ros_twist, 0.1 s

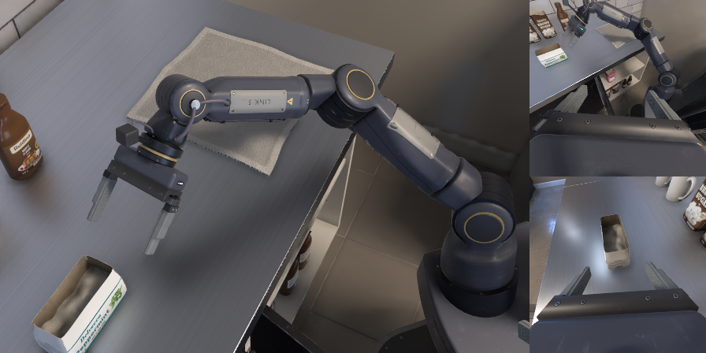R 703 -276 955, 62 49 -61, 62 -79 -1, 101. L 366 124 1126, 8 -82 -56, -100 -7 -4, 110. Camera 668 280 1732, -21 -59 -78, -94 33 1

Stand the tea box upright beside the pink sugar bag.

right_twist: {linear: {x: 0.022, y: 0.038, z: -0.033}, angular: {x: -0.08, y: 0.03, z: -0.15}}
right_gripper: {position: 0.106}
left_twist: {linear: {x: 0.000, y: 0.000, z: 0.000}, angular: {x: 0.00, y: 0.00, z: 0.00}}
left_gripper: {position: 0.110}
